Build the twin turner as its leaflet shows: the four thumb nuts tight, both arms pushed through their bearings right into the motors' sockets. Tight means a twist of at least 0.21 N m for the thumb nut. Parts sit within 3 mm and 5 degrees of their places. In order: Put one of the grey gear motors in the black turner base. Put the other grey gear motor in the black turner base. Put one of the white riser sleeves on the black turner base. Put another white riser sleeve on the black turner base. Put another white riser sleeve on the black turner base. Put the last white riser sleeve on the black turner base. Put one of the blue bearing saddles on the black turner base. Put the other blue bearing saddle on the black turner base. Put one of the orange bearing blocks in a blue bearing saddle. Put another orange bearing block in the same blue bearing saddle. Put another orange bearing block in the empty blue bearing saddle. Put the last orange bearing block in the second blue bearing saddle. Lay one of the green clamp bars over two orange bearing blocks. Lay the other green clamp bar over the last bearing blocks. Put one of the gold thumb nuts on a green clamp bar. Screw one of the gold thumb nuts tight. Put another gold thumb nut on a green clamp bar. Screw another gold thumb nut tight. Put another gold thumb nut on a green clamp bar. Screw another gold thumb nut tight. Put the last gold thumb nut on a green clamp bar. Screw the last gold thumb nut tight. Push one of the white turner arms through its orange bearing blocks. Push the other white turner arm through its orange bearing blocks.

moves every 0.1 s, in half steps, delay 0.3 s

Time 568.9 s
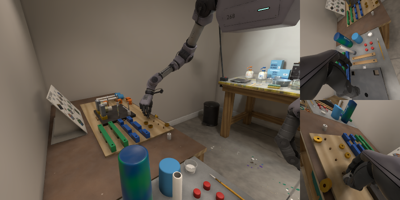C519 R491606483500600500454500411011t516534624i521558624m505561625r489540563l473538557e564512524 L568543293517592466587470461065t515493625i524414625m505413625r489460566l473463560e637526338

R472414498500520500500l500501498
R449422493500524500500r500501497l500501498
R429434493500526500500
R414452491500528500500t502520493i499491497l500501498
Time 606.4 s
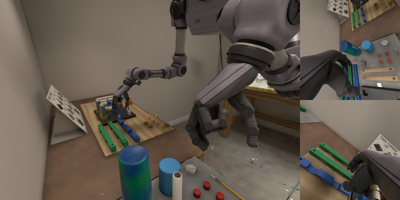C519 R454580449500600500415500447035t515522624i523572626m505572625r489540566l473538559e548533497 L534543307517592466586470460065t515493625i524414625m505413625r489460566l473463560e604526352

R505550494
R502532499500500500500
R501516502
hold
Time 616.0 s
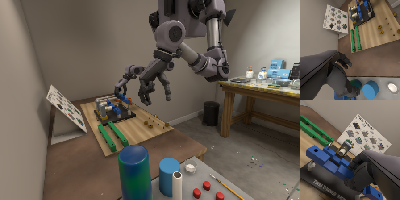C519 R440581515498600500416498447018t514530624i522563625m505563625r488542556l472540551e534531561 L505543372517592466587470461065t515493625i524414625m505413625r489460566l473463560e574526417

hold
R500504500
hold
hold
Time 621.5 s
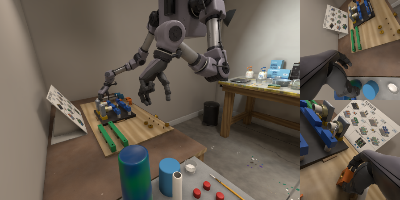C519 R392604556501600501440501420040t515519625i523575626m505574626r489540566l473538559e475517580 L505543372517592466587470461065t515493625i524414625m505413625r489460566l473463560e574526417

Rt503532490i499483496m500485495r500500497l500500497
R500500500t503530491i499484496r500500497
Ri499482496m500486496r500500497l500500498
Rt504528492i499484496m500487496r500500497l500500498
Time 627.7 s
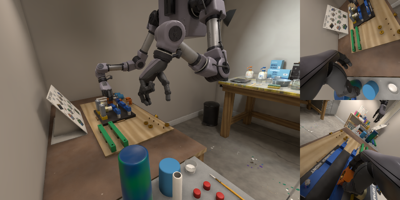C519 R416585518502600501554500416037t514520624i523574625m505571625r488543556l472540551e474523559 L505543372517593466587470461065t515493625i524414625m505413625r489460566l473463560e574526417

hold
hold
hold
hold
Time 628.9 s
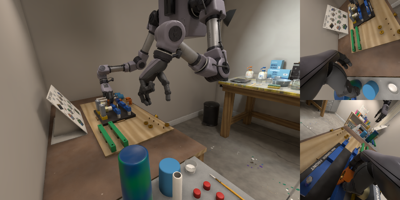C519 R416590518497600498554500416038t514520624i523574626m505571625r488543556l472540551e476524560 L505543372517592466587470461065t515493625i524414625m505413625r489460566l473463560e574526417

R500498500t500500499i500501500m500501500
Rt500498500i500502500m500504500
Rt501495500i500505500m500508500r500499503l500499502
Rm500506500r500498506l500498505
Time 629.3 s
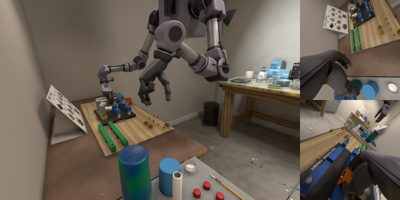C519 R416589518497600498554500416041t514518624i523576626m505572625r488543556l472540551e476524560 L505543372517592466587470461065t515493625i524414625m505413625r489460566l473463560e574526417

Rt501498500i500501500r500497507l501498505
R500496500r500499505l500499505
R500470500r500500504l500500504
R503442505t500499500i500501500m500502500
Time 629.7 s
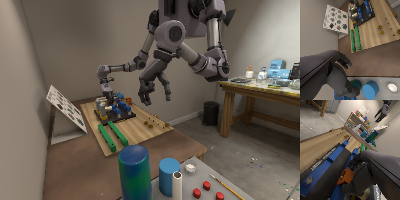C519 R416589518497600498554500416050t515514624i523580626m505579626r488541559l473539553e476524560 L505543372517592466587470461065t515493625i524414625m505413625r489460566l473463560e574526417

R516434523500506500500t500497500i500503500m500503500r500500502
R532446543500512500500m500503500
R548470566499522498500
R559486583499530496500
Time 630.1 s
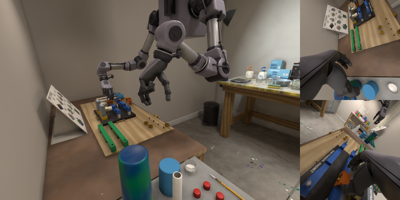C519 R416583518497600498554500416051t515514624i523580626m505580625r489540565l473538559e476523563 L505543372517592466587470461065t515493625i524414625m505413625r489460566l473463560e574526417

R566498588499530496500
R566500588499528498500
R567506590499528498500
R567514590499530496500
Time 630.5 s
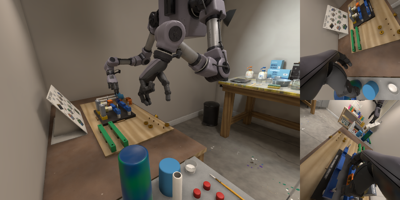C519 R427575533497600500538501408056t515511624i524582626m505583625r489540566l473538559e485517588 L505543372517593466587470461065t515493625i524414625m505413625r489460566l473463560e574526417

R560534580499530496500
R549552568499528498500
R536566548499524498500
R519568528500518500500
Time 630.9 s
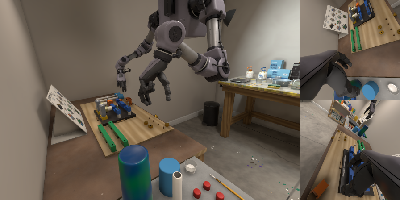C519 R441577551499600500519500402056t515511624i524582626m505583625r489540566l473538559e490492616 L505543372517593466587470461065t515493625i524414625m505413625r489460566l473463560e574526417

R508554509500510500500
R502536503502506499500
R498516501
hold
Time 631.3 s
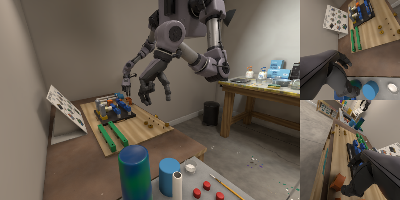C519 R448591560500600499503499400056t515511624i524582626m505583625r489540566l473538559e497491619 L505543372517592466587470461065t515493625i524414625m505413625r489460566l473463560e574526417

R500500500
hold
hold
hold
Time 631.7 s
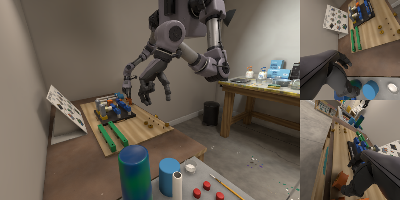C519 R448594560500600500501500400056t515511624i524582626m505583625r489540566l473538559e500497616 L505543372517592466587470461065t515493625i524414625m505413625r489460566l473463560e574526417

R500518500
R500538500501498502500t500503500i500499500m500498500
R501544497t500506500i500495500m500495500
R501538497t500509500i499492500m500491500
R500528500t500506501i499490500m500493500
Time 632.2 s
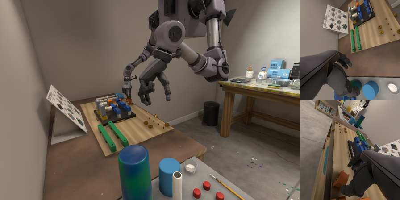C519 R448597560500600500501500400056t515511624i524582626m505583625r489540566l473538559e501498615 L505543372517592466587470461065t515493625i524414625m505413625r489460566l473463560e574526417

R501522502t500504500i499494500m500495500
Rt500499500i500498500m500499500
R501506502t501512497i500494498m500494498r500500499l500500499
R501502502t502524494i499488497m500488496r500500497l500500497
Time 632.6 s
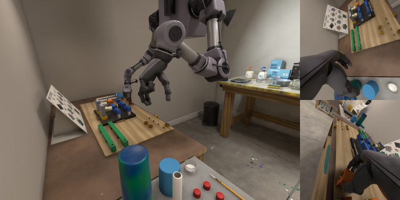C519 R448603560500600500502500400042t515518624i523575626m505575626r489540566l473538559e504507609 L505543372517592466587470461065t515493625i524414625m505413625r489460566l473463560e574526417

Rt503532491i499484496m500484495
R500494500m500485495r500500497l500500498
R498468501500498500500t503528492m500486496r500500497l500500498
R497436499500494500500t501520495i499492498m500490497l500500498
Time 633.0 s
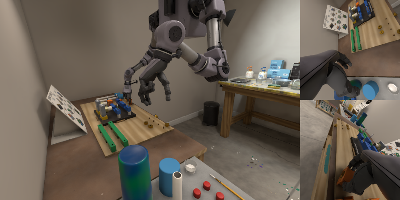C519 R448605560499600501502501400038t515520624i523573625m505573625r489540565l473538558e504508608 L505543372517592466587470461065t515493625i524414625m505413625r489460566l473463560e574526417

R495412489500488500500t501517496i500493499m500491498r500500497l500500498
R494402470500482500500l500501498
R486414441499476498500r500501497l500501498
R481436419499474498500t501518496m500490497l500501498
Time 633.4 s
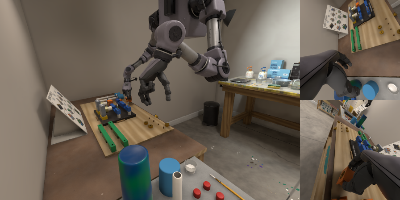C519 R448598560499600501504501400036t515521624i523571625m505573625r489540561l473538555e502502613 L505543372517592466587470461065t515493625i524414625m505413625r489460566l473463560e574526417

R478462401499476498500m500489497r500501498l500501498
R476482395500478500500
R474494392500480500500t501516497i500494499m500490497r500501499l500501499
R474498392500482500500
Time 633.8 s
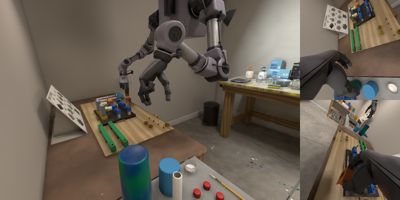C519 R444580547499600501522501402037t515521624i523571625m505574625r488541557l473539552e495496616 L505543372517592466587470461065t515493625i524414625m505413625r489460566l473463560e574526417

R472500393500482500500
R474500392500480500500t501515497i500495499m500491498r500501499
R474500392500480500500
R476500398500480500500
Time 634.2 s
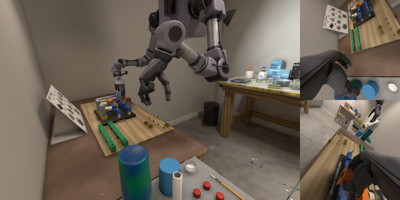C519 R440579527499600500534501406037t515520624i523571625m505573625r488542556l472540551e496520591 L505543372517592466587470461065t515493625i524414625m505413625r489460566l473463560e574526417

R479502410500482500500
R484506424500484500500
R488510447
R493512468500496500500
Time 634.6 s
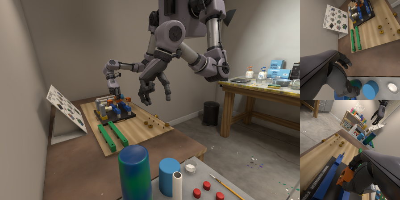C519 R434579502500600500549500413037t515520624i523571625m505574626r488543555l472540551e492530559 L505543372517592466587469461065t515493625i524414625m505413625r489460566l473463560e574526417

R497508488
hold
hold
hold
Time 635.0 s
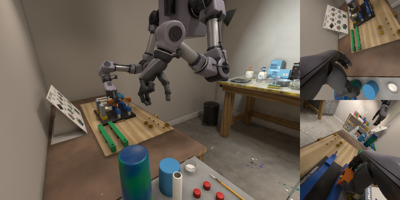C519 R431581493500600500554500416037t515520624i523571625m505574626r488543555l472540551e488530544 L505543372517592466587470461065t515493625i524414625m505413625r489460566l473463560e574526417

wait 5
R493504497500500490500
R488506496500502478500
R484506494499504474500
R488508496499504477500
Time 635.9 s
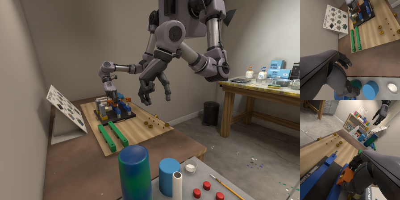C519 R431581492500600500554500416037t515520624i523571625m505574626r488543555l472540551e488530543 L505543372517592466587470461065t515493625i524414625m505413625r489460566l473463560e574526417

R492510496499502484500
R496508501
R498506504
R497504507502500503500t500514497i500496499
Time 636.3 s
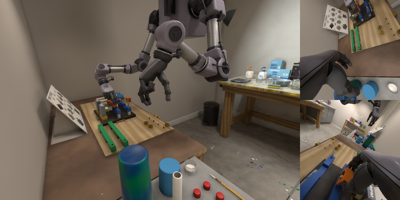C519 R429583491517599499551491415037t515520624i523571625m505574626r488543555l472540551e479526541 L505543372517592466587470461065t515493625i524414625m505413625r489460566l473463560e574526417

R500502500510498508500
R506502491518496512500
R508502494516496509500t501515497i500495499m500490497
R510500500506498505500t501517496i500494499
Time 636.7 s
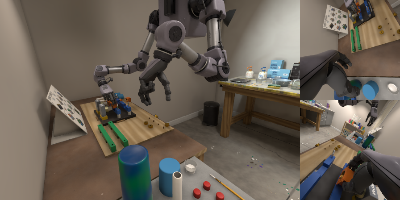C519 R429585492519598499551489415037t515520624i523571625m505574626r488543555l472540551e477525540 L505543372517592466587470461065t515493625i524414625m505413625r489460566l473463560e574526417

R511500505495500511500
R512502506488500518500
R510502508488500518500
R506502505492500513500
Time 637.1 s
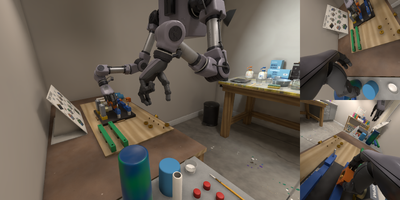C519 R430585491513599508553500415037t515520624i523571625m505574626r488543555l472540551e481526536 L505543372517592466587470461065t515493625i524414625m505413625r489460566l473463560e574526417

R504502502494500509500
R503504501496500505500
R500506500498500504500
R500506500
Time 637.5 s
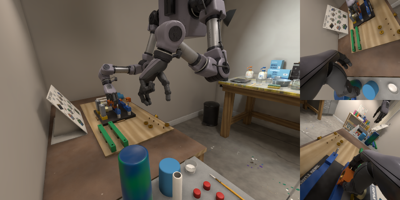C519 R431585492502600502553500415037t515520624i523571625m505574626r488543555l472540551e488530542 L505543372517593466587470461065t515493625i524414625m505413625r489460566l473463560e574526417

R500504500
hold
hold
hold
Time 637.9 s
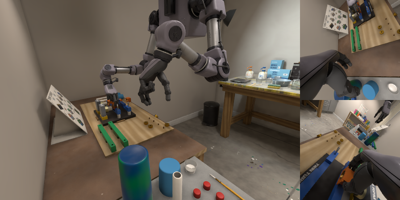C519 R431586492498600499553500415037t515520624i523571625m505574626r488543555l472540551e489530543 L505543372517592466587470461065t515493625i524414625m505413625r489460566l473463560e574526417

hold
R503506501497500502500
R504512502496500505500
R504514502
R500510500t501513497i500496499m500492497
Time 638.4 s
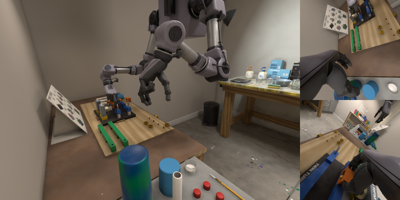C519 R432587492498600499553500415037t515520624i523571625m505574626r488543555l472540551e489530543 L505543372517592466587470461065t515493625i524414625m505413625r489460566l473463560e574526417

Rt500504500i500499500m500497500
R501500502t500499500i500501500m500501500
hold
Ri500501500m500501500
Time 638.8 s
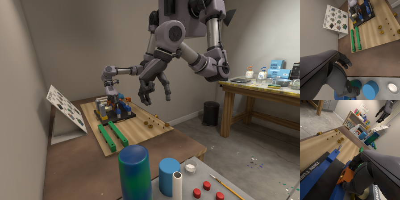C519 R432590492496600498553500415037t515520624i523571625m505574625r488543555l472540551e491531544 L505543372517592466587470461065t515493625i524414625m505413625r489460566l473463560e574526417

Rt500500499i500502500m500501500
Rt500498500i500504500m500503500
Rt500494500i501509500m500505500r500499503l500499502
Rt500495500i501508499m500506499r500497506l500499504
Rt500498500r500497506l500499504
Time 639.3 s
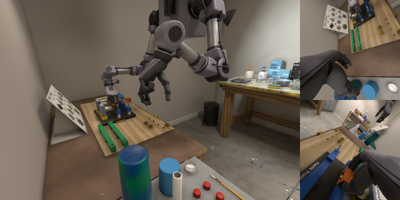C519 R432589492496600497553500415041t515518624i523572625m505576626r488543555l472540551e491531544 L505543372517592466587470461065t515493625i524414625m505413625r489460566l473463560e574526417

R503484498i500501500m500505499r500498506l500499505
R503454498i500498501r500500505l500499504
R502434513t500504500i500496500m500497500r500500504l500499504
R494434538i500495500m500496500
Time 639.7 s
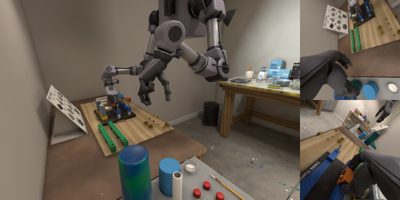C519 R432589493496600498553500415051t515513624i524581625m505578625r489540561l473539554e490531544 L504543372517592466587470461065t515493625i524414625m505413625r489460566l473463560e574526417

R490454567
R485476591501502497500t501502500i500499500m500500501
R483492606t501509499i500496500m500497500r500500498l500500499
R481498610t500501500i500499500m500498500r500501500l500499500
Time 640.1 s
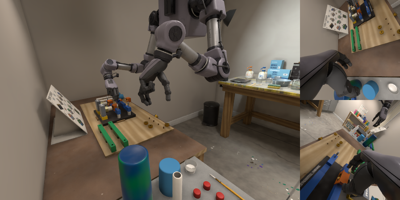C519 R431576497495600498553500415046t515517624i523577625m505578625r489540566l473538559e490531549 L505543372517593466587470461065t515493625i524414625m505413625r489460566l473463560e574526417

R482500612501502497500t500505500i500497500m500497500r500500499l500500499
R483500609t500496501i500502500m500500501r500500501l500500501
R482500612
R482500612502500499500
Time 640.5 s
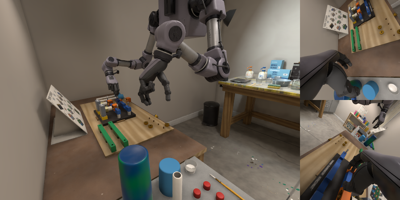C519 R428575519497600498552500415039t515521624i523574625m505576625r489540565l473537559e486525573 L505543372517593466587470461065t515493625i524414625m505413625r489460566l473463560e574526417

R483504609502502499500m500500499
R482508607501502497500
R484524603501502497500
R484544593
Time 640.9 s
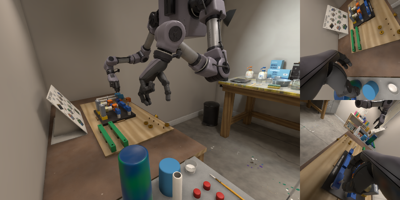C519 R425575543498600499551500414042t515518625i523576625m505576626r489540566l473538560e482512594 L505543372517593466587470461065t515493625i524414625m505413625r489460566l473463560e574526417

R490560570502502499500
R493568543
R496562519
R499548506
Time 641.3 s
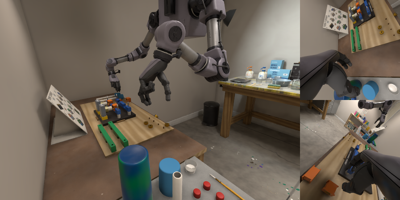C519 R421581564499600499550499413043t515518625i523576625m505576625r489540566l473538560e479503602 L505543372517592466587470461065t515493625i524414625m505413625r489460566l473463560e574526417

R500526500
hold
R502502499
hold
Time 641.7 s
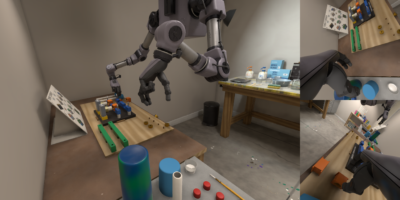C519 R421593568500600499549499413043t515518625i523576625m505576625r489540566l473538560e477509595 L505543372517592466587470461065t515493625i524414625m505413625r489460566l473463560e574526417

hold
hold
R501520497502502499500
R501538497t500502499i500499500m500499500
R504544495500502500500t500506499i500495500m500495500
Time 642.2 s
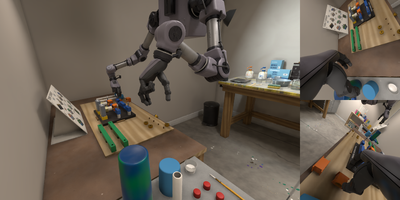C519 R421593568500600500550500413043t515518625i523576625m505576625r489540566l473538560e477510594 L505543372517592466587470461065t515493625i524414625m505413625r489460566l473463560e574526417

R502538499t500509500i499492500m500492500
R500530500t500510500i499490500m500490500
R499522498t500501500i500499500m500499500l500500499
R502514499t500505498i500499499m500500499r500500499l500500498
